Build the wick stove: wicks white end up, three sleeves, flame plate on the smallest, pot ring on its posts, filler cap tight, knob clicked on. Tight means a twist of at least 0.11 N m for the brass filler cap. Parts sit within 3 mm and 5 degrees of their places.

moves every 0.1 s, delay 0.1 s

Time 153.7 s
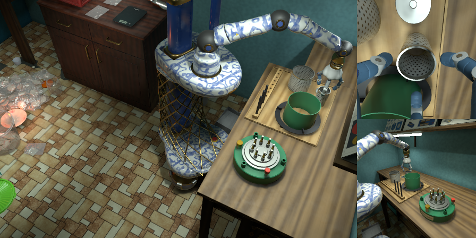C550 R692806557500600500548500412074t500455647i539522647m461523646e617718575

R500513500t500505500i496498500m504498500
R500507500
R500503500t500505500i496498500m504498500
Rt500505500i496498500m504498500
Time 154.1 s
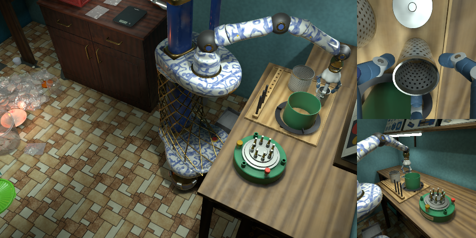C550 R692812557500600500548500412067t500459647i536521647m463521646e618721576

Rt500505500i496497500m504497500
Rt500505500i496497500m504497500
Rt500505500i496497500m504497500
Rt500501500i499500500m501500500
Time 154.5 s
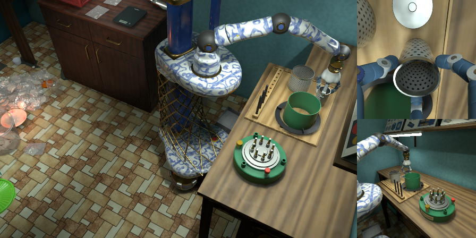C550 R692812557501600500548499412057t500464647i532518647m467519647e618721576

Rt500505498i493496498m507496498
Rt500510497i487493496m513492496
R500499500t500514496i482490494m518489494
R500496500
R500489500i484491494
R499474497
R497458493
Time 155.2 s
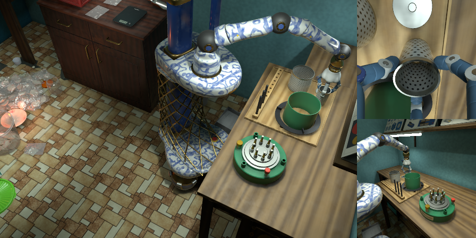C550 R693810557501600500548499412054t500465646i530517646m469518646e617720576

R494447485
R490443478e488476493
R483447471e485474492
R475455467
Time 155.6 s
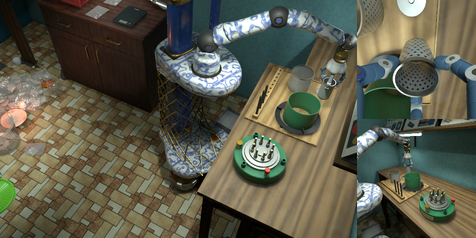C550 R690790552501600500548499412054t500465646i530517646m469518646e613710574

R466469461
R459482458
R454494457
R452501458
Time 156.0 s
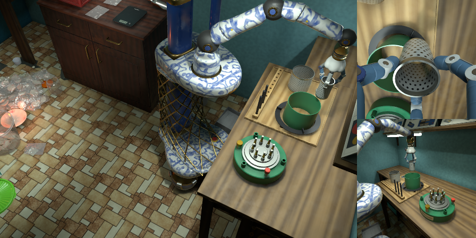C550 R677776536501600500548499412054t500465646i530517646m469518646e603697569

R452503458
R453502458
R453500457
R453497457
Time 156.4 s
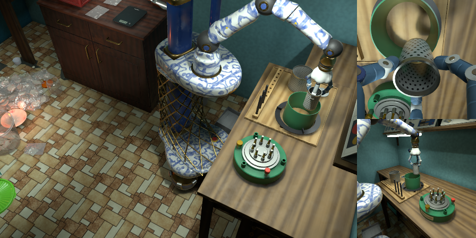C550 R657777518501600500548499412054t500465646i530517646m469518646e593688563

R453493458
R453490459
R453487459
R453486459e485494488
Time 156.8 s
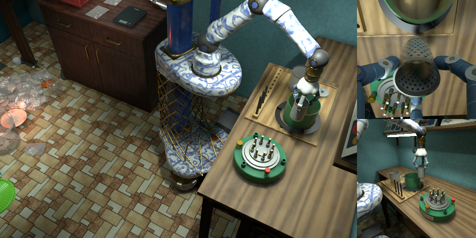C550 R637775500501600500548500412054t500465646i530517646m469518646e584683556

R453486459
R453488460
R452491459
R453495460
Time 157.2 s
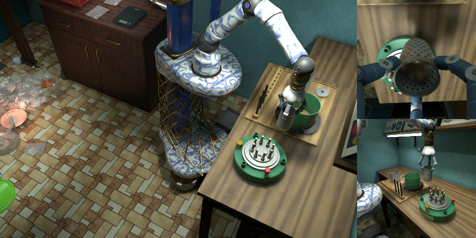C550 R617769482501600500548500412054t500465646i530517646m469518646e577681549

R457502463
R464508469
R476513480
R488514490
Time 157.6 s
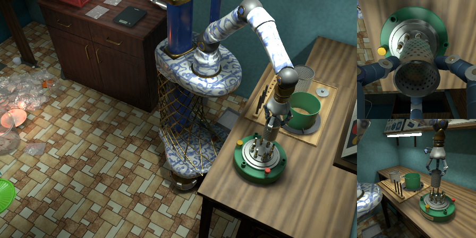C550 R599769467501600501548500412054t500465646i530517646m468518646e573684540

R496509497
R499503499i485490495m516490494
R500500500499500500500
hold
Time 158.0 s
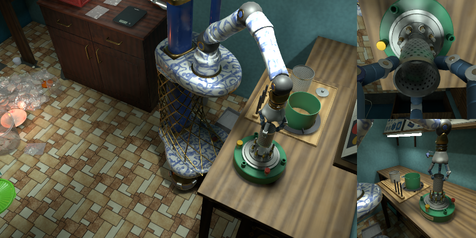C550 R595774464501600500548500412054t500465646i530517646m468518646e572685538

hold
hold
R501508500
R501517500501500500500
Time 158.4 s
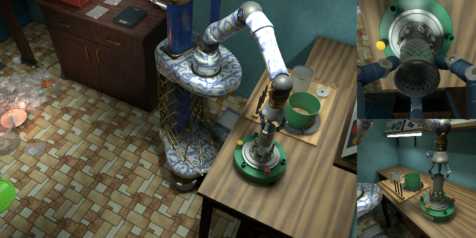C550 R596774464501600499548499412054t500465646i531517646m469518646e573685538

R501525500
R500528500
R500527501
R500522500
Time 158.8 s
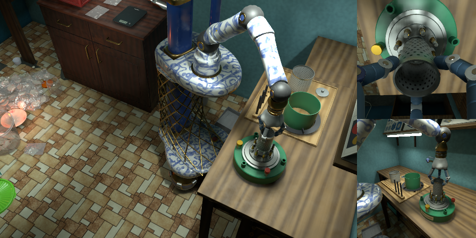C550 R596783464501600501548500412054t500465646i531517646m469518646e574688535

R500515500
R500509500
R500507500
R500506500
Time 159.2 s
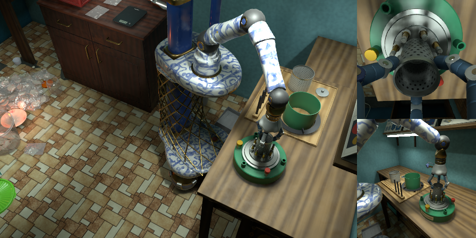C550 R596791464501600500548500412054t500465646i531517646m469518646e575690533

R500504500
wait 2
Rt500507498i492495498m508494498
Rt500501500i499500500m500500501
Rt500499500i501500500m499500500
Rt500498500i501501500m499501500
Rt500498500i502501500m499501500
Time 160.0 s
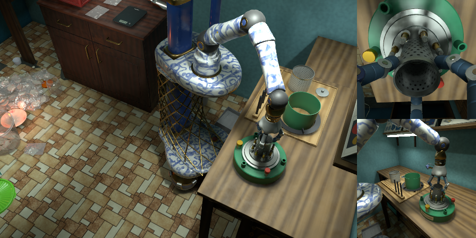C550 R596792464501600500548500412057t500464647i532518646m467519647e576691533

Rt500497500i502501500m498501500
Ri502501500m497501500
Rt500498500i502501500m498501500
hold
Rt500499500i501501500
R500496500t500494500i505503500m496502500
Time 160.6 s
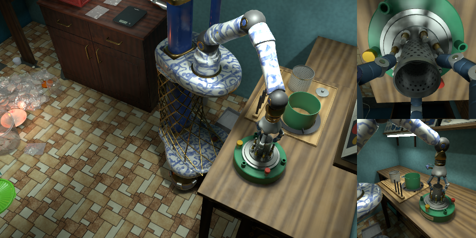C550 R596792464501600500548500412064t500460647i535519646m465520647e576691533

R500491500
R500486500m496502500
R500483501
R504480508t500496500i504503500m496503500
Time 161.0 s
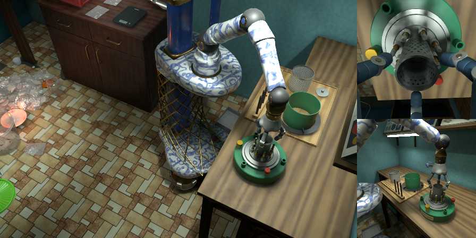C550 R596787464501600500548500412074t500455647i539522646m461522647e575689534

R512477520t500490500i508505500m491505500
R520479533t500485500i513508500m487508500
R527487544t500483500i515509500m485509500
R531495550t500482500i516510500m484509500e506486533
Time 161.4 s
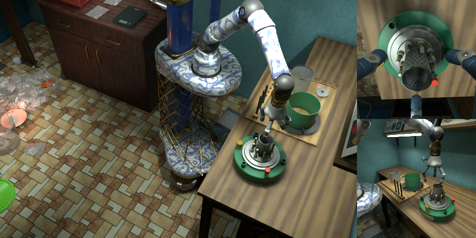C550 R602780474501600500548499412096t500443647i548528647m452528647e574684541

R532500552i513508500m487508500
R532503552t500491500i509505500
R531505551
R531508551
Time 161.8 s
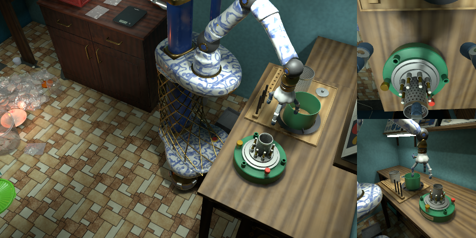C550 R615780496501600500548499412130t500427647i563537647m437537647e576678555

R532509552
R532509552
R531507552
R531507551
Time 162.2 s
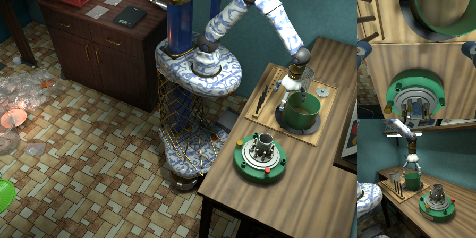C550 R629784518500600500548500412132t500426647i564537647m437537647e578677564

R531506551500500500500
R532506552
R532505552
R531506551
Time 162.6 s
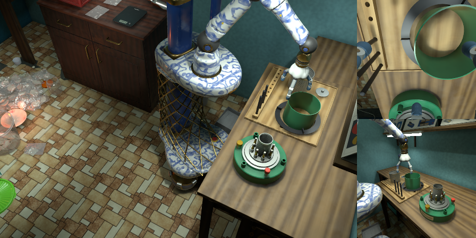C550 R642786540500600499547499412132t500426647i564537647m437537647e582678572

R531506552501500500500e516510522
R531506552
R532507552
R531508551
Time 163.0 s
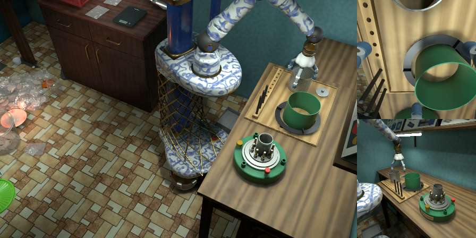C550 R656789562499600500547500412132t500426647i564537647m437537647e589682582

R531510550
R528513547
R524517540
R518518528
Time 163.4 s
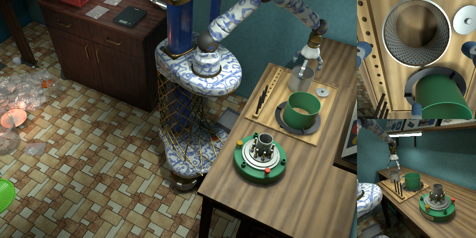C550 R668794583499600500547500412132t500426647i564537647m437537647e597689590

R510518516
R504513507
hold
R500501499
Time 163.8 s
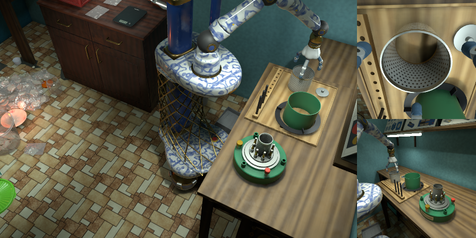C550 R672801589500600500547500412132t500426647i564537647m437537647e602696594

hold
hold
hold
R499508500
R499517499
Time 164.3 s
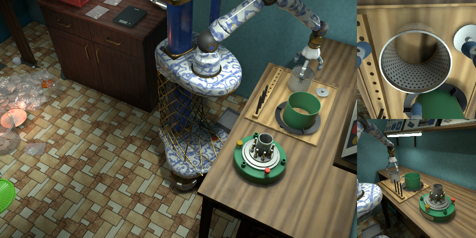C550 R672801589500600500547500412132t500426647i564537647m437537647e603696594

R499521499
R499518499t500504500i498499500m501499500
R499512500t500506500i496498500m503498500
R500507500
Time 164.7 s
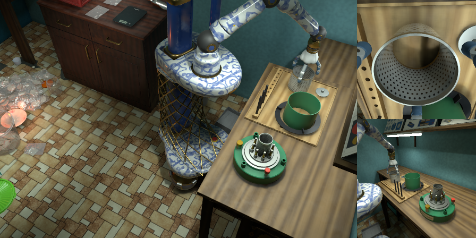C550 R672808589500600500547500412131t500427647i564537647m437537647e605699594

Ri497498500m503498500
Ri497498500m503498500
Rt500501500i497498500m503498500
Rt500502500i497498500m503498500
Rt500503500i496498500m503498500
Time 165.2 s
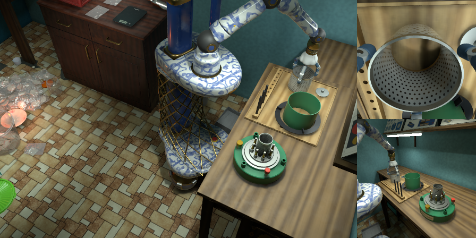C550 R672810589500600500547500412116t500434647i557533647m443533647e606700594

Rt500503500m503498500
Rt500503500i496498500m504498500
Rt500498500i496498500m499500500
Rt500502500i495497500m505497500
Rt500509501i488493501m513492501
Rt500517501i479488500m522488500
R499496500t500517501i478488500m522488500
R498490499m522488500
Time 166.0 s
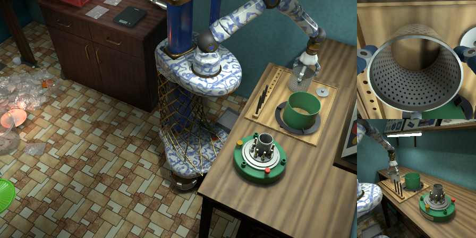C550 R672810589500600500547500412110t500436647i554531647m445532647e606700594

R494476495t500516500
R489462490
R480454482
R472454475
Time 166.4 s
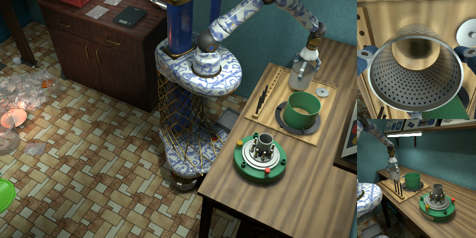C550 R668799586500600500548500412110t500436647i554531647m445532647e601694593

R468457469
R467460465e466472489
R467464461
R467468458
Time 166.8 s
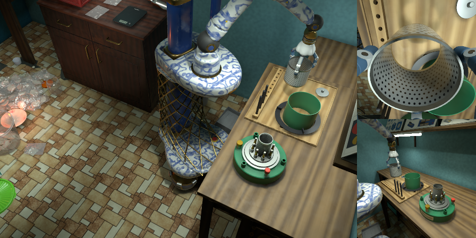C550 R655781573501600500548500412110t500436647i554531647m445532647e586680587

R469473453
R470478450
R470483448
R470485447
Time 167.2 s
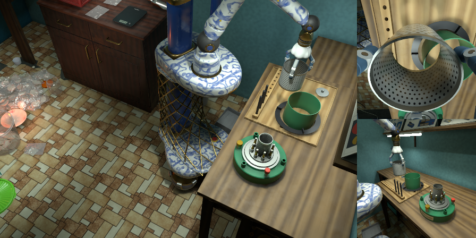C550 R642771553501600500548500412110t500436647i554531647m445532647e574673580

R471488446
R472489446
R472489446499500500500
R471489446
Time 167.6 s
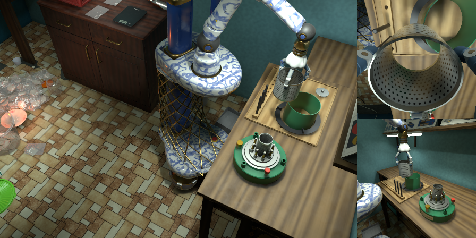C550 R630766530501600501548500412110t500436647i554531647m445532647e569671574

R471488447
R472487447
R472487447
R472487447
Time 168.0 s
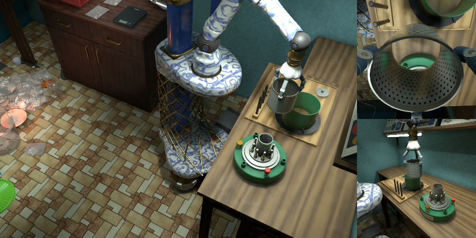C550 R618761508501600501548500412110t500436647i554531647m445532647e567671567

R472488446
R473490446e510512476
R473494446
R473497448
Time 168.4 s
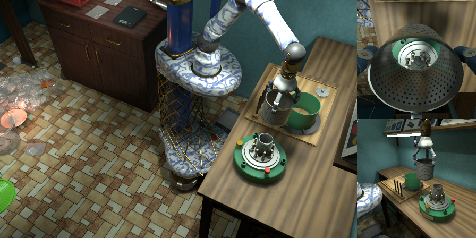C550 R606756485501600501548500412110t500436647i554531647m445532647e570675557

R475503453
R479508461
R487512475
R494514487
